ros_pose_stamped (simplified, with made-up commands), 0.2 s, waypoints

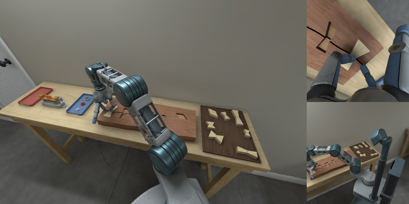R 657 230 69, 2 2 -100, 58 82 3, 25, tips 0 -20 156, 124 0 138, 0 23 157, -124 0 138. Base. Camera 16 136 648, 70 -23 -67, -31 -95 0
pose: {position: {x: 0.6566, y: 0.2304, z: 0.0688}, orientation: {x: 0.303, y: 0.953, z: 0.014, w: 0.008}}
gripper: {position: 0.0248}
thumb: {thumb_x: 0.0000, thumb_y: -0.0204, thumb_z: 0.1559}
index: {index_x: 0.1238, index_y: 0.0000, index_z: 0.1383}
middle: {middle_x: 0.0000, middle_y: 0.0233, middle_z: 0.1571}
ring: {ring_x: -0.1238, ring_y: 0.0000, ring_z: 0.1384}
base: {forward: 0.0000, left: 0.0000, turn_left: 0.000}

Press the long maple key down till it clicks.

pose: {position: {x: 0.6544, y: 0.2264, z: 0.0712}, orientation: {x: 0.303, y: 0.953, z: 0.018, w: 0.008}}
gripper: {position: 0.0732}
thumb: {thumb_x: 0.0000, thumb_y: -0.0557, thumb_z: 0.1585}
index: {index_x: 0.1236, index_y: 0.0000, index_z: 0.1382}
middle: {middle_x: 0.0000, middle_y: 0.0447, middle_z: 0.1576}
ring: {ring_x: -0.1236, ring_y: 0.0000, ring_z: 0.1384}
base: {forward: 0.0001, left: 0.0000, turn_left: 0.001}
